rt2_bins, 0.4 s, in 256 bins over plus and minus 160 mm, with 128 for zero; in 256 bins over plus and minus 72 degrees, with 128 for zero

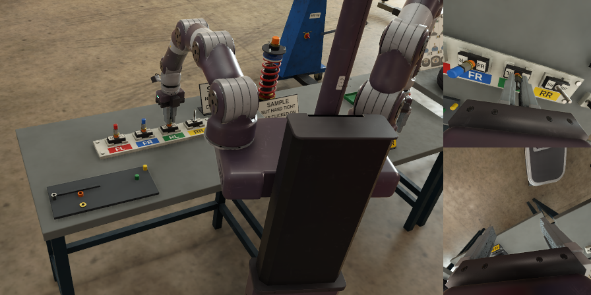R 269 -366 228, 0 0 -100, 0 100 0, 94. L 543 322 68, 0 0 -100, 46 -89 0, 14. Base. Camera -859 378 1013, 78 -15 -60, -12 -99 9

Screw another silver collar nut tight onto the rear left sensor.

0 128 128 128 128 128 128 0 128 129 128 128 129 149 191 128 128 128
